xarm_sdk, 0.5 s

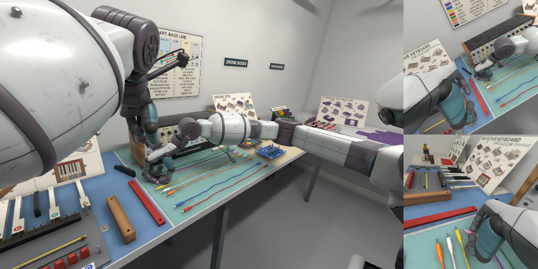R 773 169 -3, -27 19 -94, 67 74 -4, 0, tips 24 44 132, 28 69 134, 9 54 86. L 619 263 240, -22 -16 -96, -98 6 21, 8, tips 24 -38 133, 26 -79 135, 8 -54 93. Base. Camera 226 441 450, 70 -62 -36, -64 -76 7
right.set_servo_cartesian([772.7, 168.5, -2.8, -177.4, -19.4, 137.1])
right.set_gripper_position(0)
right.move_thumb(24.4, 43.7, 131.6)
right.move_index(27.5, 69.2, 133.5)
right.move_middle(8.9, 53.7, 85.7)
left.set_servo_cartesian([619.1, 263.2, 240.5, 167.7, -9.6, -91.4])
left.set_gripper_position(57)
left.move_thumb(24.1, -38.0, 133.3)
left.move_index(26.5, -78.6, 135.5)
left.move_middle(8.5, -54.0, 92.7)
base.move(0.0, 0.0, 0.0)

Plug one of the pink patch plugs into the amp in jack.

right.set_servo_cartesian([772.5, 168.5, -4.6, -177.3, -19.4, 137.1])
right.move_thumb(24.4, 45.6, 131.8)
right.move_index(27.5, 66.8, 133.8)
right.move_middle(8.9, 55.1, 83.0)
left.set_servo_cartesian([619.2, 263.2, 240.6, 167.7, -9.6, -91.4])
left.move_thumb(24.2, -38.0, 133.3)
left.move_index(26.4, -78.9, 135.4)
left.move_middle(8.5, -54.2, 92.2)
base.move(-0.1, 0.0, 0.0)
